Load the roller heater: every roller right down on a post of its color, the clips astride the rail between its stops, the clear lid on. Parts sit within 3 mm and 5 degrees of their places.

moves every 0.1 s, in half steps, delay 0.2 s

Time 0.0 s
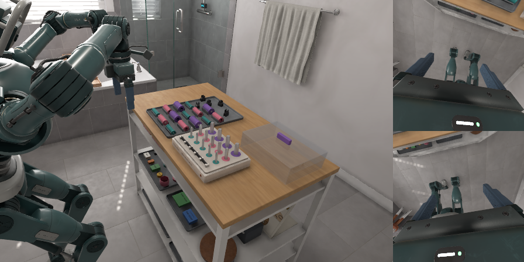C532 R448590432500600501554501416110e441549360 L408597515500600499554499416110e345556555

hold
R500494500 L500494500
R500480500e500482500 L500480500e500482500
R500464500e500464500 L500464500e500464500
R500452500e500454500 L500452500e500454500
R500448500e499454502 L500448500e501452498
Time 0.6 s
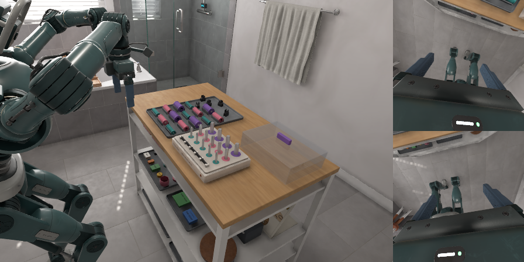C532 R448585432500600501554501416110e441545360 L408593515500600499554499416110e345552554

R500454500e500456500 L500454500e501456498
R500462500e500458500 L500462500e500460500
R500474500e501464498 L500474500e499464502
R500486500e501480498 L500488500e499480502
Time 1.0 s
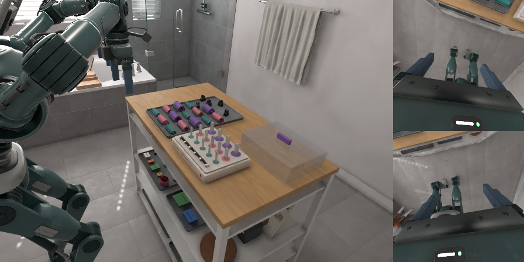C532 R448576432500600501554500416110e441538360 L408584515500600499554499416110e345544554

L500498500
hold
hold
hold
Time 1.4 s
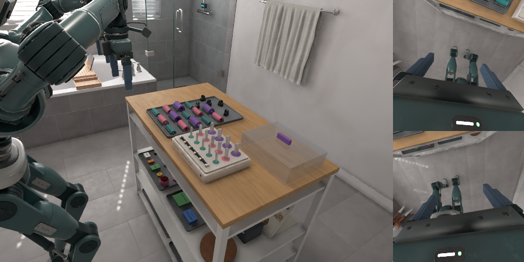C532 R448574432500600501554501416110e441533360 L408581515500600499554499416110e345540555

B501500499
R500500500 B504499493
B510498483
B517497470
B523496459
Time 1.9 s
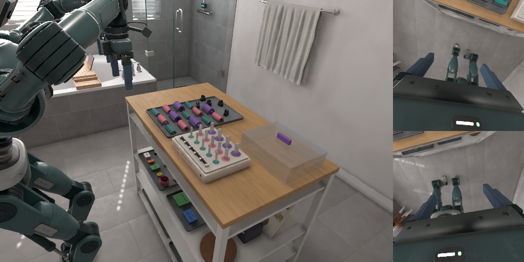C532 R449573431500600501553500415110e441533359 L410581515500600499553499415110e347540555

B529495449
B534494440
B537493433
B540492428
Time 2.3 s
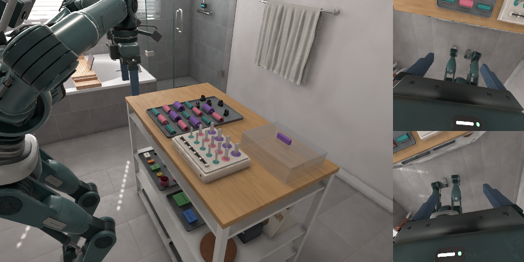C532 R458573421500600501541500409110e441533352 L430581509500600499541499409110e369540557

B542491424
B544491421
B544491422
B542491425
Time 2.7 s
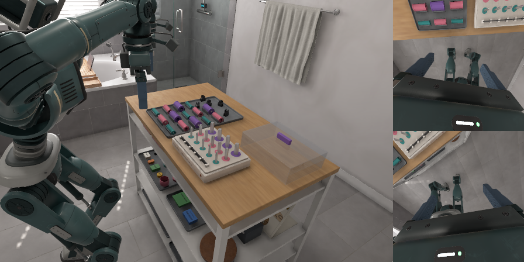C532 R471573400501600501517501401110e436533335 L466581491499600499517499401110e423540552

B540491428
B536492435
B532494442
B527495450
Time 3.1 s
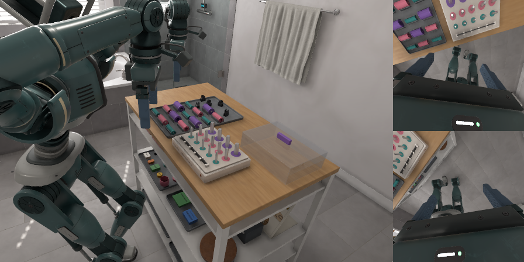C532 R477574381501600501498501400110e431533325 L490581472499600500498499400110e455540541

B521496461
B516497473
B509499485
hold
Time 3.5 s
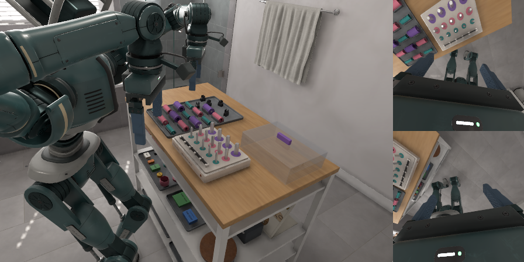C532 R479574366501600501483501401110e424533317 L505581454499600500483500401110e485540525

hold
hold
hold
hold
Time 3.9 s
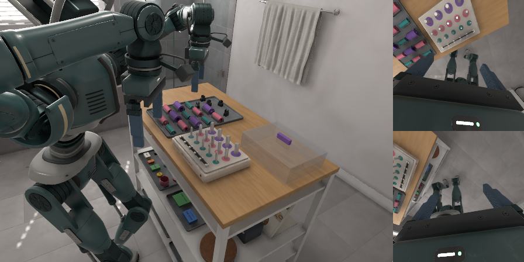C532 R479573365501600500482501402110e424533316 L505581453499600500482499402110e486540525

hold
hold
E505500
E524501
E556501
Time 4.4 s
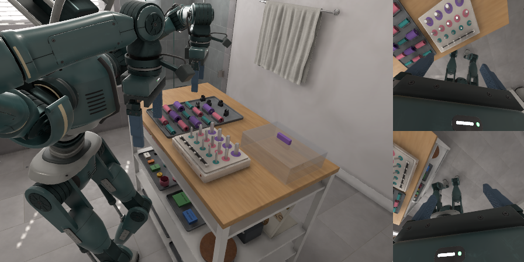C532 R479573365501600500482501402110e424533316 L505581453499600500482499402110e486540525

E590502
E618502
E634503
E635503
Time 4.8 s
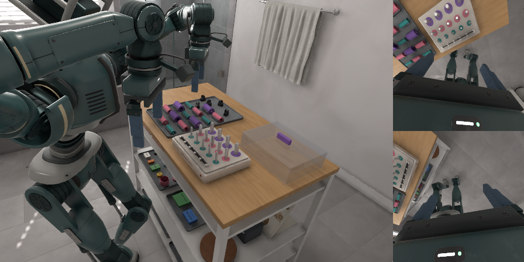C532 R479573365501600500482501402110e424533316 L506581453499600500482499402110e486540525

E621503
E593502
E557501
hold
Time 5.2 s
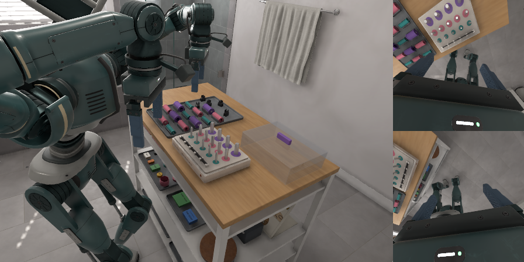C532 R479573365501600500482501402110e424533316 L506581453499600500482499402110e486540525

hold
hold
hold
hold
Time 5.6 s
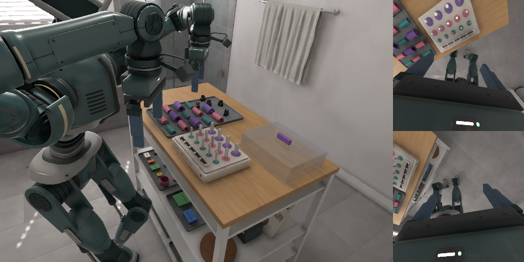C532 R479573365501600500482501402110e424533316 L506581453499600500482499402110e486540525

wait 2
L498500499
L496500495496496502500
L494502491495492504500
L491502487493488507500
L486502482489484510500e498500503
L482502477487480513500e497498505
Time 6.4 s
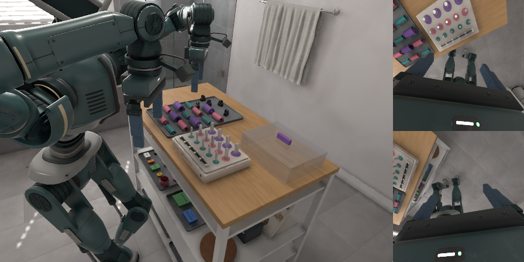C532 R479573365501600500482501402110e424533316 L505581452498600498485497401110e486540525

L478502475485476517500e497500505
L474500470483472520500e499504506
L473496464481466523500e497504508
L471490460480462528500e497502508
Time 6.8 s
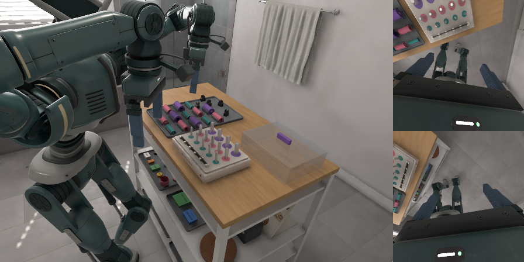C532 R479573365501600500482501402110e424533316 L501582447489599488500488401110e486540525

L468486456480458532500e497504508
L469482455479454537500e497506508
L471476451481450542500e497504508
L473466450481446549500e496504510
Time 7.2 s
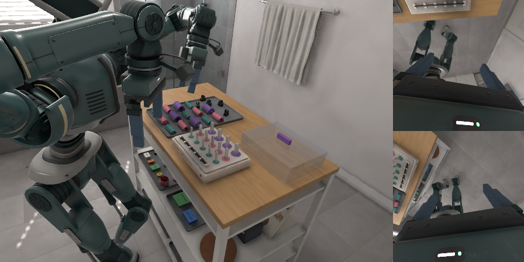C532 R479573365501600500482501402110e424533316 L495580439476592469531477408110e486541527

L475460449484442556500e498506511
L483452449484440563500e497508512
L494446449484438570500e497508512
L502440452487436577500e495506511
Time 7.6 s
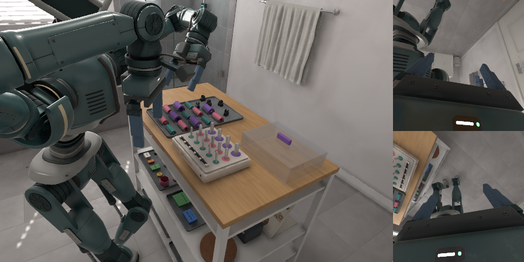C532 R479573365501600500482501402110e424533316 L489573428463575445572486432110e485542529

L513436456490438584500e495506511
L526434462490438591500e496508514
L540434466489438597500e496508514
L554436475489440604500
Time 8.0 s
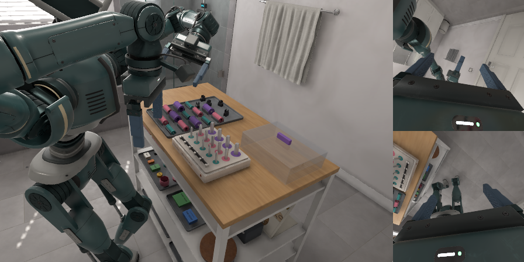C532 R479574365501600500482501402110e424533316 L489560418460546421591530471110e484543531

L567442483489442611500
L581450492489444616500
L592464501487446619500
L599478512484448620500
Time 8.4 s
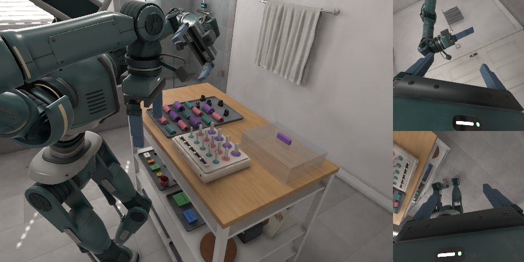C532 R479574365501600500482501402110e424533316 L500546412477514404549587501110e483545534

L603494524480450622500
L604510534476450624500
L603530543473450625500
L596548551471450626500
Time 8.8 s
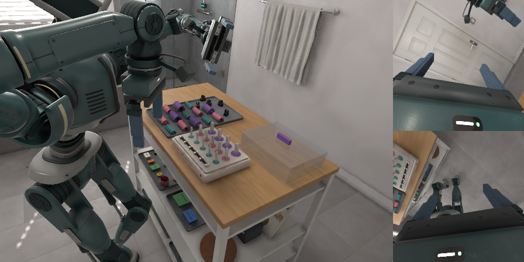C532 R479574365501600500482501402110e424533316 L522541414512497401462592492110e482546536

L587564557467448624500e493508512
L574576563468448619500e493506512
L559588568465446615500e493506512
L542598569468442612500e493506512
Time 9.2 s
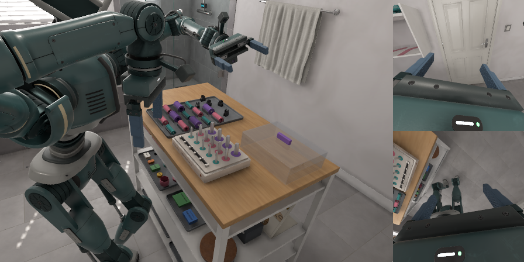C532 R479574365501600500482501402110e424533316 L544553427552509415415510449110e480548540

L525606573468438607500e494506510
L510604575472436601500e494506510
L498604582476432594500e492504509
L487600589483428586500e490498508
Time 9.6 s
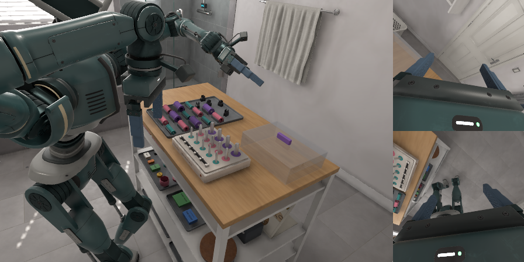C532 R479573365501600500482501402110e424533316 L552572440564536433457445429110e479549542

L476590594492426577500
L470578597500426568500
L464566595506430558500
L459552592509434550500
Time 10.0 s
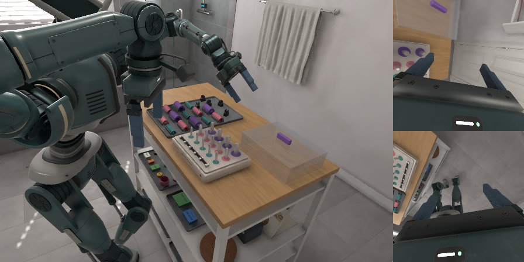C532 R479573365501600500482501402110e424533316 L549593458558571459537432436110e477550544

L456540586511438542500
L452532581513440539500
L451524573514444535500
L450516568516448531500
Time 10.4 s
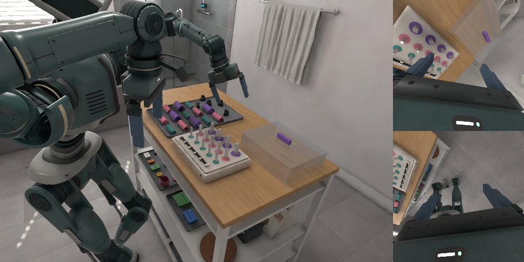C532 R479573365501600500482501402110e424533316 L539606480536593491588463469110e475550546

L451510559516454527500
L455504550515460521500
L458502544514464518500
L464500539514468518500
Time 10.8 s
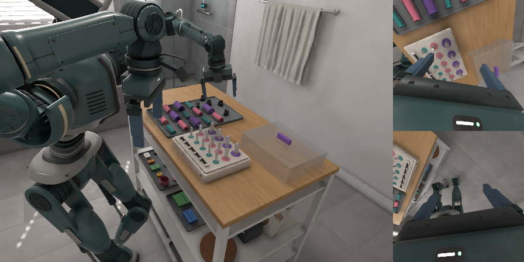C532 R479573365501600500482501402110e424533316 L530609492516598508599484498110e474549546

L468498532512474515500
L473496523511480512500
L478496519508484510500
L486496515506488506500
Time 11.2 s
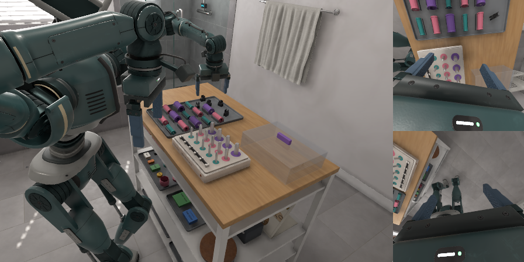C532 R479574365501600500482501402110e424533316 L521610501500598520598496521110e473549547

L492498509505492503500
hold
L500500500
hold
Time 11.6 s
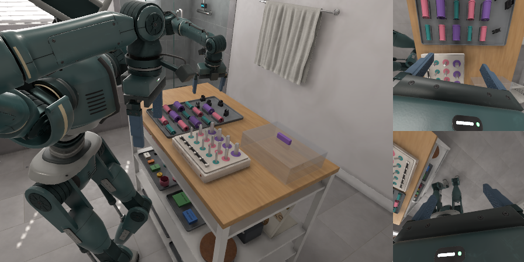C532 R479573365501600500482501402110e424533316 L518609504492597525595500531110e473549547

hold
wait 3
L497510505496500500500
L497520512490498496460
L495530523481496493460
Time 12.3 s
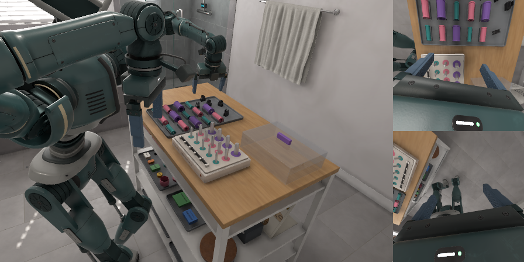C532 R479573365501600500482501402110e424533316 L518609504492597525595500531110e473549547

L493538533474496488460
L491546549468496487460
L488550561466494486460
L486554571465492485460
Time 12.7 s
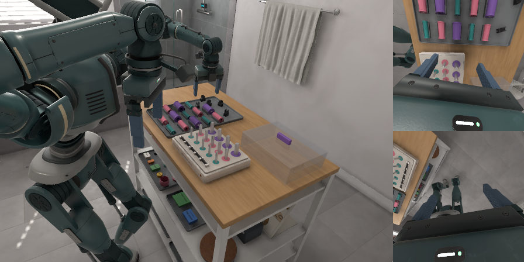C532 R479574365501600501482501402110e424533316 L517615509497599512594499533087e465556555

L484556578463494484500
L484558582465494485500
L485560585465492485500e398566512
L484560582464492487500
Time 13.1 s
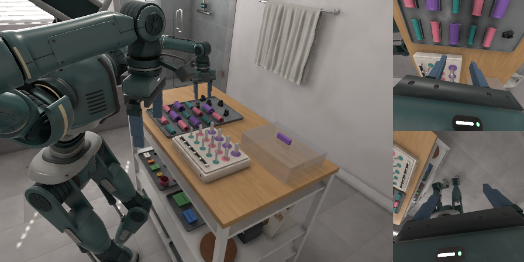C532 R479573365501600501482501402110e424533316 L514626524508599486593498538051e443575567

L482558581464494487500
L486554574465494485500
L488552564466494486500
L491546551469494485500e479534492
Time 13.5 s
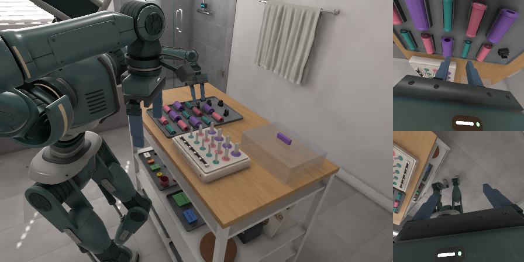C532 R479573365501600500482501402110e424533316 L511639542520590460590499543038e425587568

L493540541471494486500
L495532527479496492500
L497524517489498495500
L499514506495500497500
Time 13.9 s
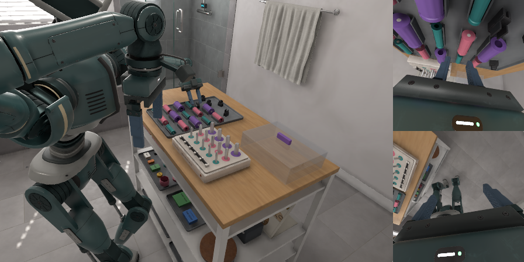C532 R479574365501600500482501402110e424533316 L509649554532575442588500548038e420594567

hold
hold
hold
hold
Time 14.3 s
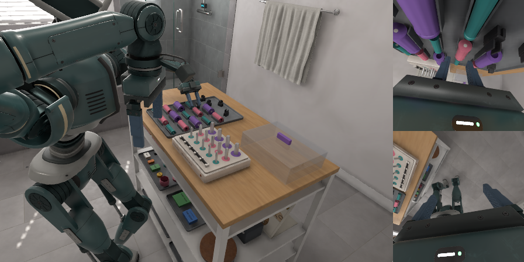C532 R479573365501600500482501402110e424533316 L508652556534570438587500549038e421596566

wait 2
L504510505
L506518509501498498495
L505524508
L501526503
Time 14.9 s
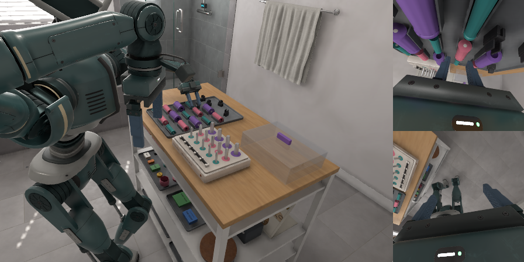C532 R479573365501600500482501402110e424533316 L509654557534571438587500549038e422596566

L500520500e513484506
L500514500e515462510
L500510500e512468507
hold
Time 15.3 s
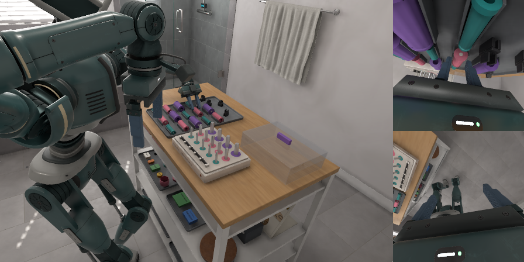C532 R479573365501600500482501402110e424533316 L509658557535571439587499549033e424593567

hold
hold
L500504500500500500467
hold
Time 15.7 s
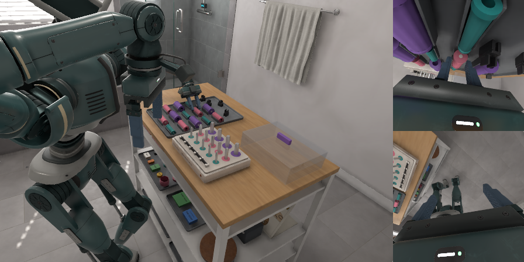C532 R479574365501600500482501402110e424533316 L509659557536570439587499549033e425591568

hold
hold
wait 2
L500492500
L500478500
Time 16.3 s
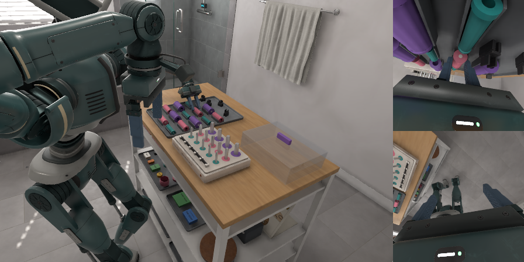C532 R479574365501600500482501402110e424533316 L509659557535570438587499549028e425591568

L500460500
L499450497504502500500
L500450493513506499500
L501452487518512497500
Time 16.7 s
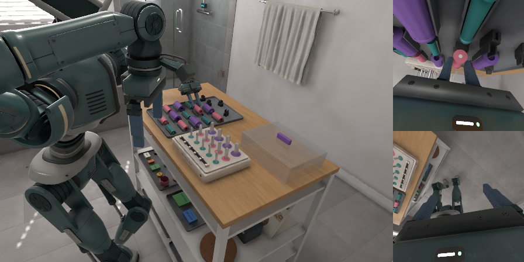C532 R479573365501600500482501402110e424533316 L509651557535571439587499549028e422590568

L501458479525518497500
L500462474531520496500
L500466467534520495500
L499468460534520495500
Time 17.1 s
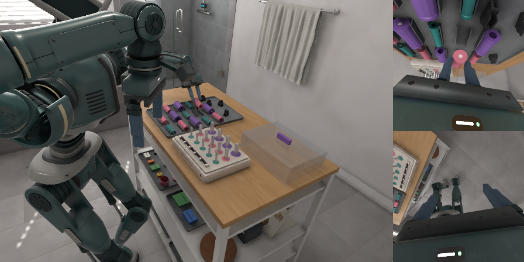C532 R479573365501600500482500402110e424533316 L509643554531580448591490539028e420588568

L500470451532520494500e504496500
L500472443532520494500e509496501
L500474436532520494500e518492502
L499478431533522497500
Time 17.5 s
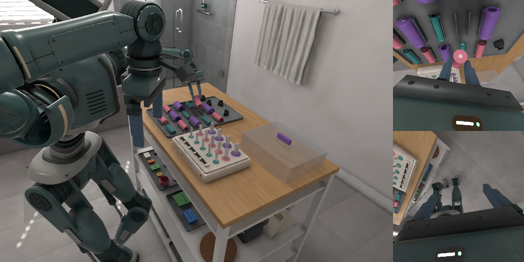C532 R479573365501600500482500402110e424533316 L509636544528589465595479521028e419586568

L499478426533522497500
L499480426534520495500
L499482426532520494500
L499482426532522494500
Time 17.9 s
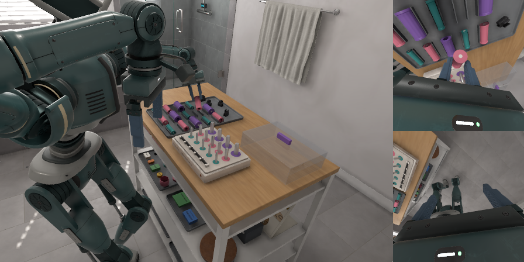C532 R479573365501600500482500402110e424533316 L509631529526595484596473500028e425582569

L499484426531520496500
L499486426533520497500
L498486428534520495500
L498486428532520494500
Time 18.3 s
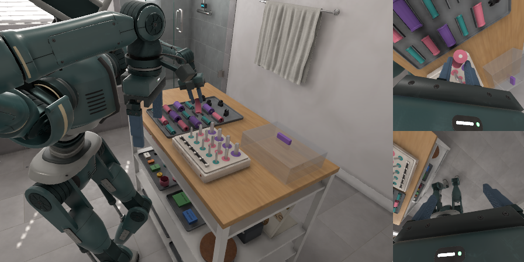C532 R479573365501600500482500402110e424533316 L508628513529596504594473478028e440576568

L500488429532520494500e614456442
L499490433533522497500e611456428
L499490441533522497500e600460419
L499492445533520497500
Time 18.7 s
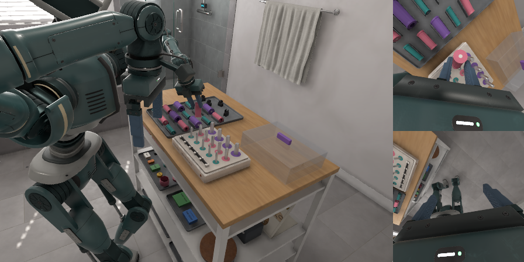C532 R479573365501600500482500402110e424533316 L508625498535591523588477458028e464568559

L501490453534520495500
L500492462534520495500
L499494468531520496500
L499494476529518495500e539476423
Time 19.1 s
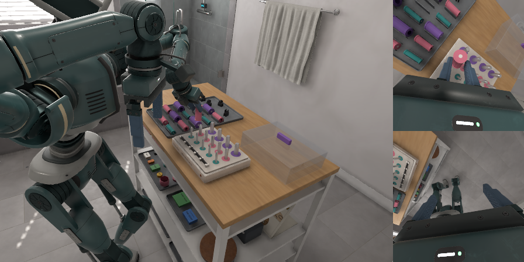C532 R479574365501600500482500402110e424533316 L508623486542582539579488440028e484561540

L501496484524514496500e525468438
L501496491515510498500e512474458
hold
hold
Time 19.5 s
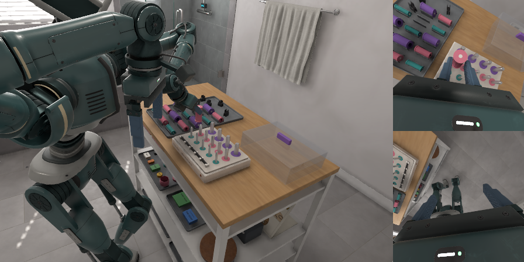C532 R479574365501600500482501402110e424533316 L508622482550572549571499430028e493556525

L500500500
hold
hold
hold
hold
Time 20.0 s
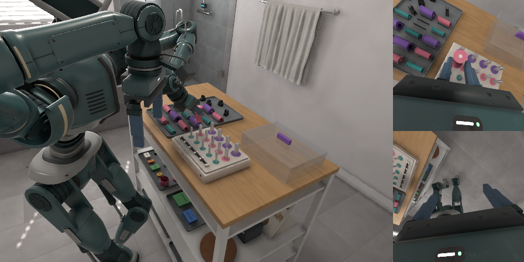C532 R479573365501600500482501402110e424533316 L508622482550571549570500429028e494554523

L510516518502498501500
L518530532
L516532527
L509526513
L504524505
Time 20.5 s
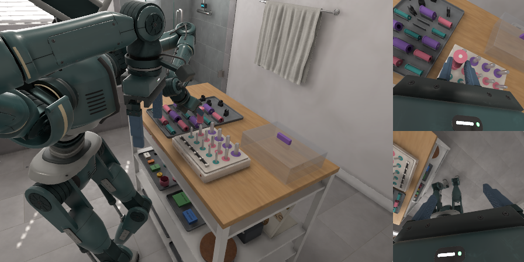C532 R479574365501600500482501402110e424533316 L510626486549571550571501430028e493556526

L502528501
L500538500e510516485
L498548499
L500546500
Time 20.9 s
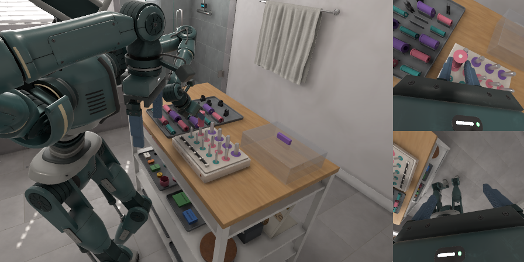C532 R479574365501600500482501402110e424533316 L511634487549571550571500430028e494561526

L500542500
L500528500
L500516500
hold
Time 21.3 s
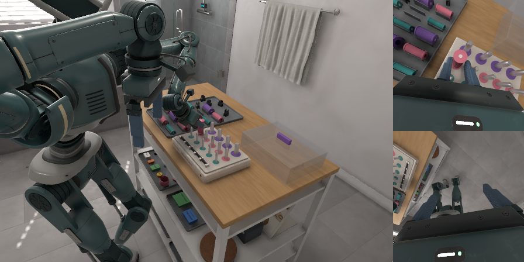C532 R479573365501600500482501402110e424533316 L511642487550571550571500429028e495565524

hold
hold
L500504500500500500510
L500504500500500500509
